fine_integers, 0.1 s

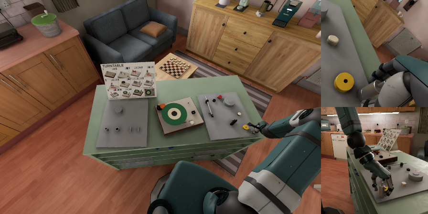R 638 -157 43, 1 0 -100, 96 -28 1, 36, tips 15 22 124, 24 72 125, 7 72 125. Base. Head 32 58. Camera -1 209 903, 45 28 -85, 53 -85 0
63782,-15657,4264,25107,18766,42,3565,1488,2152,12414,2352,7204,12529,665,7230,12513,0,0,0,5584,10118

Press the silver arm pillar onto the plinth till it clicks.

63775,-15658,4260,25106,18781,52,2666,1487,2652,12414,2352,6704,12529,665,6730,12513,0,0,0,5613,10122
